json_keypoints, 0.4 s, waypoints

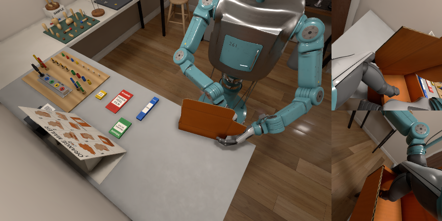R 483 106 20, 9 2 -100, 6 100 3, 30, tips 15 24 124, 22 69 126, 4 69 125. L 563 108 81, 2 -98 -20, -89 -11 44, 74, tips 15 -2 124, 21 -91 126, 5 -91 125. Base. Camera 1017 117 853, -44 -33 -83, -54 84 -5
{"right": {"points": [472.0, 103.3, 139.7, 481.1, 80.9, 19.5, 484.1, 131.1, 20.9], "thumb": [14.7, 23.9, 123.9], "index": [21.6, 69.4, 125.6], "middle": [4.2, 69.0, 124.8]}, "left": {"points": [561.5, 225.1, 105.7, 521.3, 102.6, 101.9, 605.4, 112.7, 60.3], "thumb": [14.7, -2.1, 124.3], "index": [21.3, -91.4, 125.7], "middle": [4.5, -91.5, 125.4]}, "base": [0.0, 0.0, 0.000]}

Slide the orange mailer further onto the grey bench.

{"right": {"points": [467.7, 103.3, 139.6, 478.2, 86.2, 19.5, 478.0, 127.2, 20.7], "thumb": [14.7, 27.9, 124.9], "index": [21.6, 63.4, 125.6], "middle": [4.2, 65.0, 125.8]}, "left": {"points": [561.5, 225.2, 105.5, 521.3, 102.7, 101.7, 605.4, 112.8, 60.1], "thumb": [14.7, -1.9, 124.3], "index": [21.2, -91.6, 125.7], "middle": [4.5, -90.8, 124.9]}, "base": [0.1, 0.0, 0.000]}
